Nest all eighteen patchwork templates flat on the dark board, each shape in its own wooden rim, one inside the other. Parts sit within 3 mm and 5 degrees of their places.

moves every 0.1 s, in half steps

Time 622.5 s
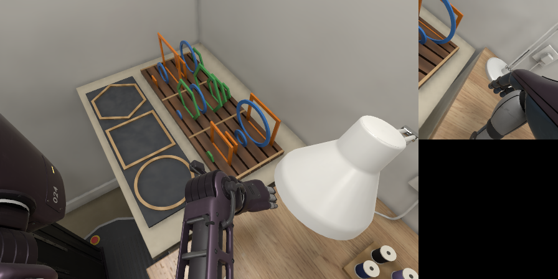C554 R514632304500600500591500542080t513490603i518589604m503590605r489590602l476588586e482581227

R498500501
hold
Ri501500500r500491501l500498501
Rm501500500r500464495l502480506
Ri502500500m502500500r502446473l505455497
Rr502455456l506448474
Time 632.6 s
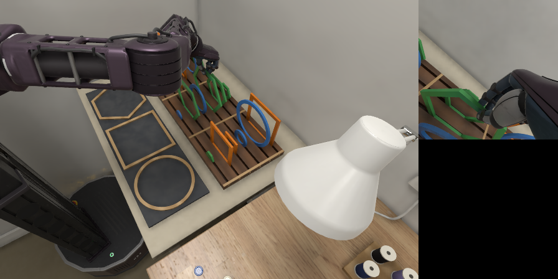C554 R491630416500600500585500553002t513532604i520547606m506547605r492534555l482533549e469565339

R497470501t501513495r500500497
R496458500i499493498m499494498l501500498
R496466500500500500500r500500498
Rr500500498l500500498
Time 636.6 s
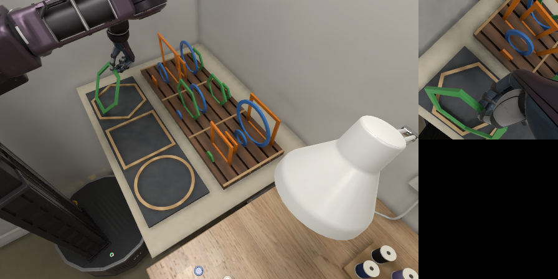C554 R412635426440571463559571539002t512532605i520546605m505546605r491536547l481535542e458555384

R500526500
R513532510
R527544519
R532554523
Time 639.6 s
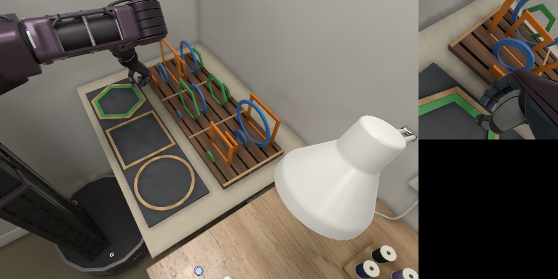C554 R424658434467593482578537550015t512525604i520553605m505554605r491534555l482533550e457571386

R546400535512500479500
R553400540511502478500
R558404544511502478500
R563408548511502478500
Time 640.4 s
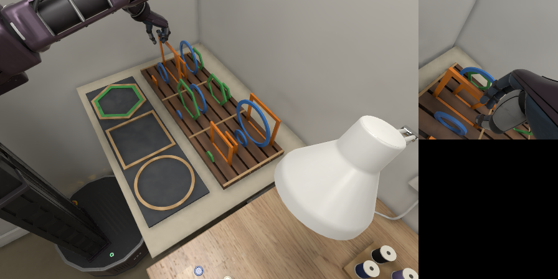C554 R450624452495600497585506552015t512525604i520553605m505554605r491534555l482533550e457548385

R536492529
R515500512502500494500
hold
hold
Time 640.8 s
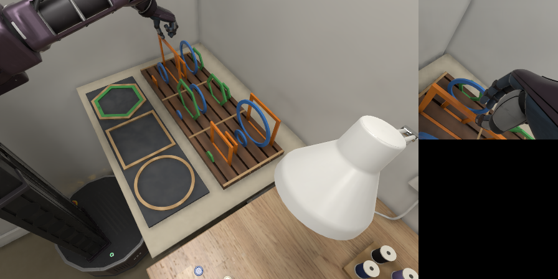C554 R455623456500600499585501552015t512525604i520553605m505554605r491534555l482533550e456549386

hold
hold
R496524500
R494546500t500505500i500495500m500495500
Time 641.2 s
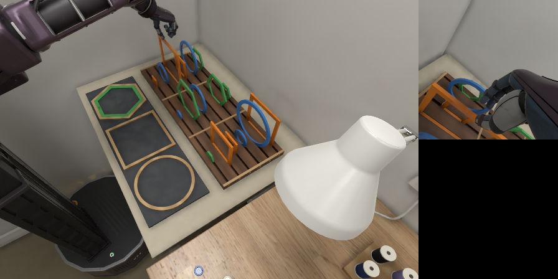C554 R455624456500600500585500552015t512525604i520553605m505554605r491534555l482533550e456550386

R494546500
R496526500t500505500i500495500m500495500
R498510499503500499500t500505500i500494500m500494500
Rt500505500i500495500m500495500
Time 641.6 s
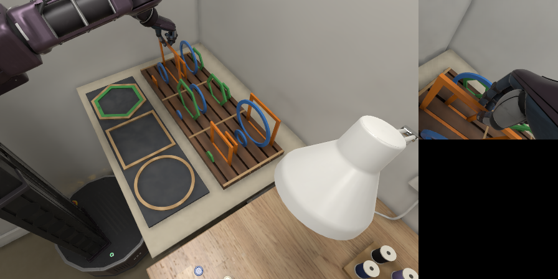C554 R455631456500600500585500552005t512530605i520548606m505548606r491534555l482533550e456554387

Rt501500500i500495500
Rt501505498i499498499m500498499
R498496499t501511496i499496498m500497498r500500498l500500498
R497488501t501515494i499496497m499496497l501500498
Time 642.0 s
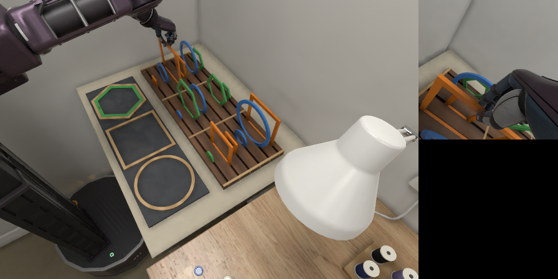C554 R455631455500600501585500552003t513530605i520546606m506546606r491534555l482533549e457554387

R496470500t501513495r500500497e500478496
R496458500t501513496i498493498m499494497l501501498e498466493
R496466499i498492498m500493497r500500498
Rr500500498l500500498
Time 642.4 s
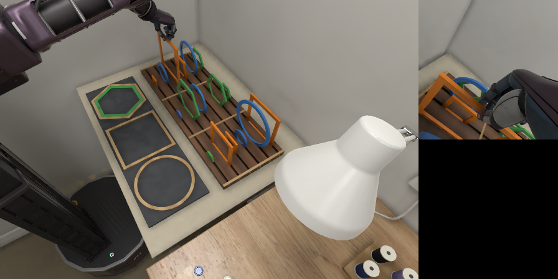C554 R455625455500600501585499552002t512532604i520546606m505547605r491534552l483534547e456550386

hold
R497498501i499493497r500500498l500500498
hold
R496482499r500500498l500501498
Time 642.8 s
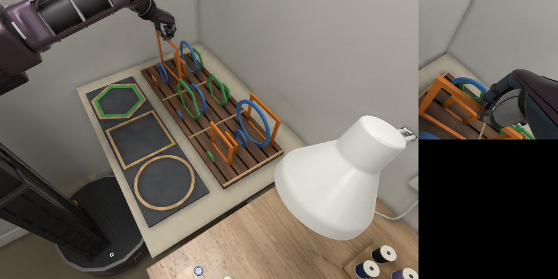C554 R455624455500600501585500552002t512531605i520545606m506546606r492534550l482533545e456549386

R496454499
R496422494r500501498
R492402486
R489398472497498503500e501434460
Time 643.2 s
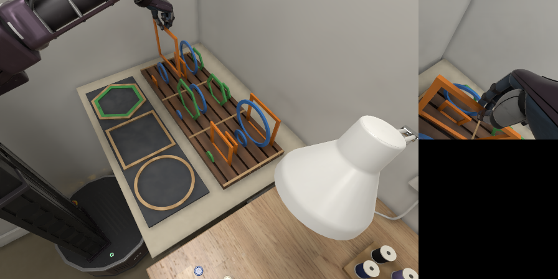C554 R454612454500600501585499552002t512531605i520545606m506546606r492535548l482534544e457542382

R487400456493496506500e501430449
R483422438489492513500e500430440
R479452417482488519500r500501499l500501499e506448429
R475488404478486524500
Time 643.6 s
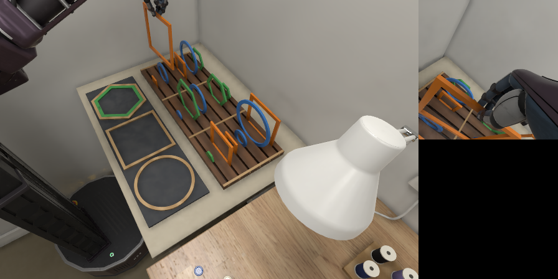C554 R451596443493600494582509556002t512531605i520545606m506546606r492535548l482534543e457529370

R476518403475486525500
R477540405475486525500
R477554410475486525500
R478564414475484525500
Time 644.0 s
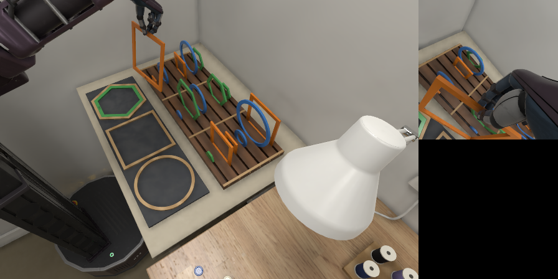C554 R447601425480596480575528560002t512531605i520545606m506546606r492536547l482535543e462533358

R478570418475484525500t503513496e522538461
R477574420475484527500e523550464
R478576423477486525500e519552467
R481580426477486525500e517556472
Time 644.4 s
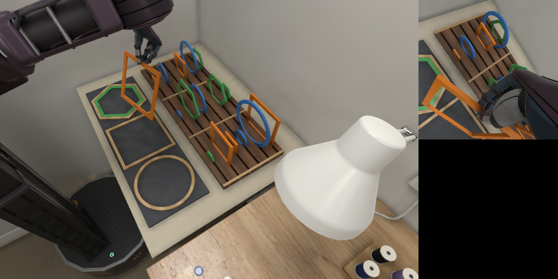C554 R442616406466585460559553561002t513531605i520545606m506546606r492536547l482535543e467542350

R482582431478486524500
R484574442479488522500
R485560456483490517500
R491540473489494511500
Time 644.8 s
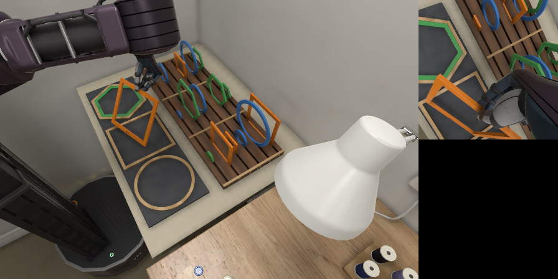C554 R439631394458573446545569557002t513531605i520545606m506546605r492536547l482535543e469552348

R494518487496496505500
hold
hold
hold
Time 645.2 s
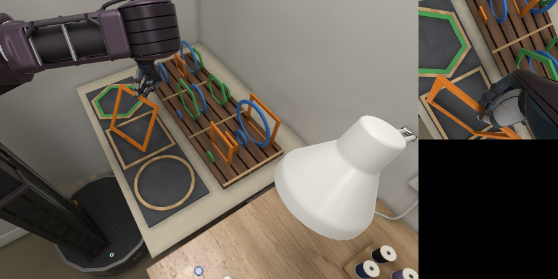C554 R439633392457571444542571556002t513531605i520545606m506546605r492536547l482535543e469553347

R494508498499502497500
R490516494497504497500
R490518494497504497500t502514495i498494498m499495498
R495514496499504497500
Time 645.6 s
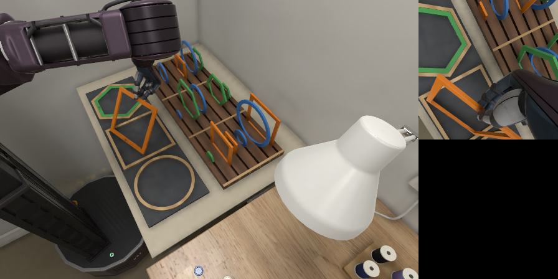C554 R438636391457571444545571555002t513531605i520545606m506546605r492536547l482535543e469554348

R498510489500514500500e502518477
R501506475500526500500e502520456
R500502466500534500500e501516442
R497500463500536500500
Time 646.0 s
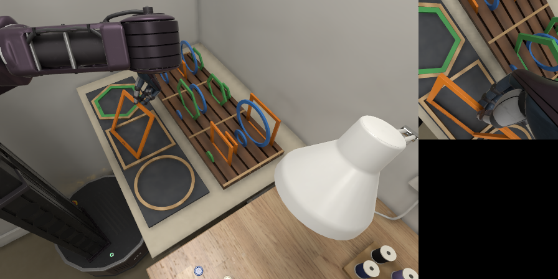C554 R438637387449571451552571547002t513531605i520546606m505546606r492536547l482535543e469557342

R496498462500536500500
R499502465498532499500
R514520486498520499500
R530540512
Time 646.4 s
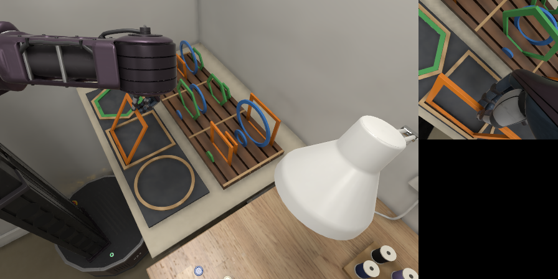C554 R438639381440571462561571535002t513531605i520546606m505546606r492536547l482535543e469559332

R537552525500502500500
R534556524
R527554519e501538520
R520552514e499544513
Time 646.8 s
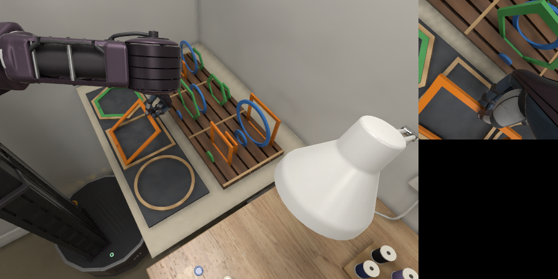C554 R446649386439570462561571534002t513532605i520546606m505547606r492536547l482535543e469565338

R515550510t501512495m500493496e498542510
R510546508t501509497i499494498m500494497e498534512
R507540505t500502499i499497499m500497499
R503532503t500498501i499500500m499500500
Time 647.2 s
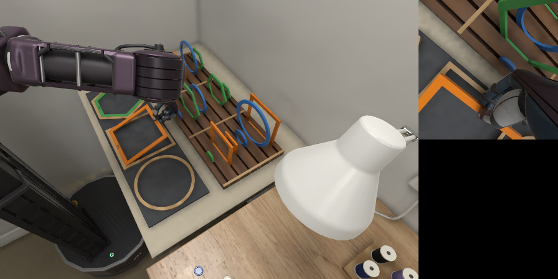C554 R449659388439570462561571534002t513533604i521548607m506548607r492536547l482535543e469572341

R497526501505500493500t500496500i499502499m499502499
R496522499507500488500t500494500i500505500m499504499
R496516499513500477500t500492500i500509500m500506499r500500501l500499503
R500512500518500470500t500493500i500506499m500505499r500499505
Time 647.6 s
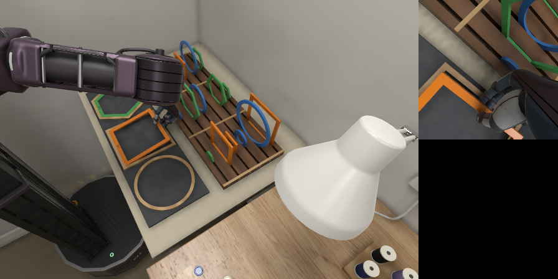C554 R449664388445576466566565537013t512528604i520553607m505553606r492536547l482535543e469574340

R501506503520498465500t500497500i500501499m500501499r500500504l500498505
R500502504519498467500t500501500i500498499r500499503l500499502
R497500503516500476500i500497500r500500502l500500501
R494500500509500488500l501500501
